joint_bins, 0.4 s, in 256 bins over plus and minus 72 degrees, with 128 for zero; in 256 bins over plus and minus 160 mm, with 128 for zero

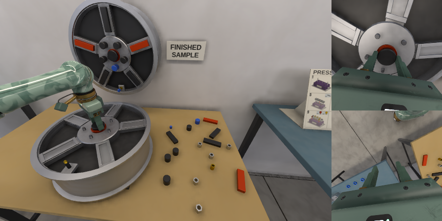R joints 115 84 -77 116 162 -147 94, 390 -421 282, 1 0 -100, 0 100 0, 50. L joints 101 78 -82 103 132 -119 45, 465 446 184, 1 0 -100, 34 94 0, 50. Torso joints 236. Base. Head 21 34. Camera 192 32 529, 77 30 -56, 37 -93 0

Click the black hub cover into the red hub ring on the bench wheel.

128 128 128 128 128 128 128 116 126 128 128 128 125 131 126 92 128 128 128 128 128 128
